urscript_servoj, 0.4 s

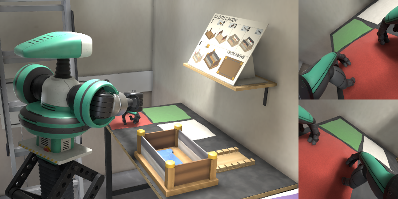R joints 82 -6 -97 57 -139 79 -73, 601 84 815, 8 8 -99, 85 -52 2, 44, tips 15 18 124, 24 76 126, 6 76 125, -10 40 66, -22 39 60. L joints 74 30 -70 44 93 -50 -28, 687 224 815, -5 -9 -99, -85 53 0, 44, tips 15 -17 124, 24 -76 125, 6 -77 125, -10 -40 66, -21 -39 60. Torso joints 242. Base. Camera -912 -1162 1660, 76 56 -34, 60 -80 2
servoj([1.4359, -0.0968, -1.6947, 0.9867, -2.4322, 1.3703, -1.2821]) # right
rq_move(139) # right
set_thumb([0.015, 0.018, 0.124]) # right
set_index([0.024, 0.076, 0.126]) # right
set_middle([0.006, 0.076, 0.125]) # right
set_ring([-0.010, 0.040, 0.066]) # right
set_little([-0.022, 0.039, 0.060]) # right
servoj([1.2970, 0.5306, -1.2137, 0.7647, 1.6182, -0.8668, -0.4945]) # left
rq_move(138) # left
set_thumb([0.015, -0.017, 0.124]) # left
set_index([0.024, -0.076, 0.125]) # left
set_middle([0.006, -0.077, 0.125]) # left
set_ring([-0.010, -0.040, 0.066]) # left
set_little([-0.021, -0.039, 0.060]) # left
set_torso([0.242])
set_base([0.000, 0.000, 0.0000])

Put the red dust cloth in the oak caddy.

servoj([1.4315, -0.1026, -1.6978, 0.9739, -2.4334, 1.3636, -1.2842]) # right
rq_move(138) # right
set_thumb([0.015, 0.017, 0.124]) # right
set_little([-0.021, 0.039, 0.059]) # right
servoj([1.2931, 0.5196, -1.2114, 0.7455, 1.6210, -0.8669, -0.5068]) # left
rq_move(137) # left
set_middle([0.007, -0.077, 0.125]) # left
set_base([0.000, 0.000, 0.0003])
